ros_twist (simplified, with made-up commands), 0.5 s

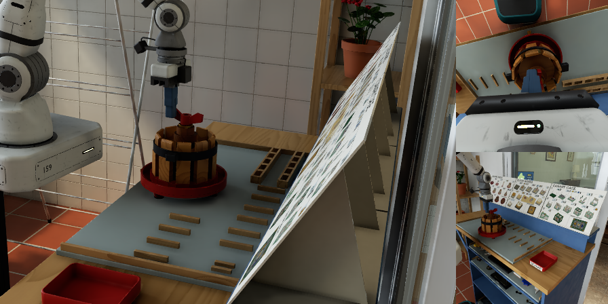R 412 115 207, 1 0 -100, -3 100 0, 0. Base. Camera 1110 -1098 604, -39 86 -33, 90 43 6

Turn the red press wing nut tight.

twist: {linear: {x: -0.003, y: 0.011, z: -0.001}, angular: {x: 0.00, y: 0.00, z: 0.00}}
gripper: {position: 0.000}
cmd_vel: {linear: {x: 0.000, y: 0.000}, angular: {z: 0.000}}
